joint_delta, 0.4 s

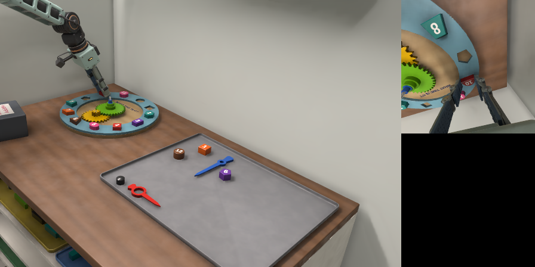R joints -23 67 -17 54 5 37 -153, 787 147 47, 42 -9 -90, 20 98 -1, 36. Torso joints 320. Base. Camera -152 -973 639, 72 51 -46, 61 -79 8

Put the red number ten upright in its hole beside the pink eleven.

R496501496500497500504515 B500500500
